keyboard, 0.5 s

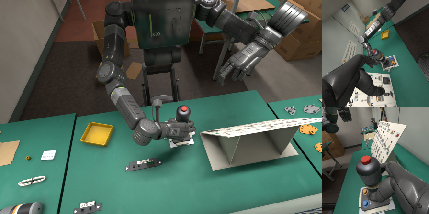R 78 596 352, 21 70 68, 96 0 -29, 61, tips 15 8 125, 24 85 126, 6 85 126, -10 41 58, -22 40 53. L 257 414 439, 0 100 0, 91 0 42, 75, tips 15 -2 124, 23 -92 125, 6 -92 125, -10 -40 66, -22 -39 59. Base. Camera 734, -2 81 59, 100 2 0

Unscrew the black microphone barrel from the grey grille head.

R> a1 f1 e12 z2 middle 0 -2 0 ring 0 0 5 little 0 -1 5
